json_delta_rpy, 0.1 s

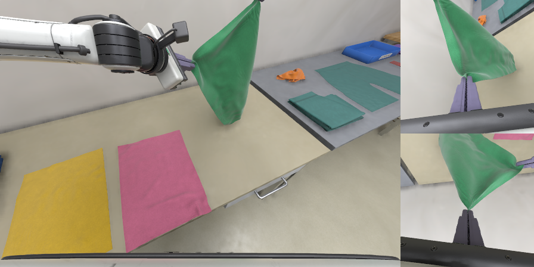R 705 -172 1305, 60 46 -66, -35 89 31, 1. L 607 35 1152, 80 -36 -48, -60 -47 -65, 2. Base. Head 0 50. Camera 147 0 1368, 64 0 -77, 0 -100 0

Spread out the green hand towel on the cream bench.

{"right": {"position": {"x": 5.9, "y": -1.8, "z": -0.8}, "rotation": {"roll": 0.0, "pitch": -0.9, "yaw": -0.7}, "grip": 0.00}, "left": {"position": {"x": 3.5, "y": 2.5, "z": 7.5}, "rotation": {"roll": 2.7, "pitch": -0.9, "yaw": 2.2}, "grip": 0.00}}
